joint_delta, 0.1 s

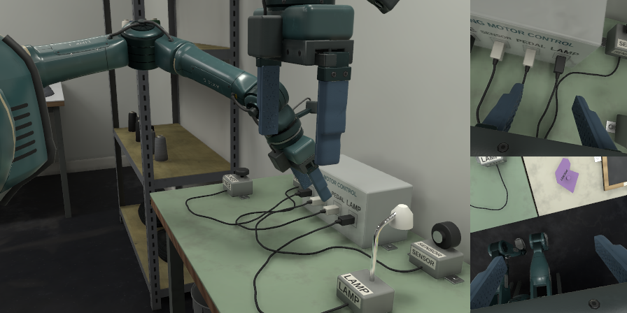R joints -20 136 34 106 -47 84 -144, 395 -271 324, 0 0 -100, 0 -100 0, 110. L joints 101 15 -114 78 -105 59 -108, 624 58 124, 51 0 -86, 1 -100 0, 62. Torso joints 322. Base. Camera 185 -655 430, 34 90 -28, 93 -36 0

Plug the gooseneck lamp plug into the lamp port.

L532534503578500525530540
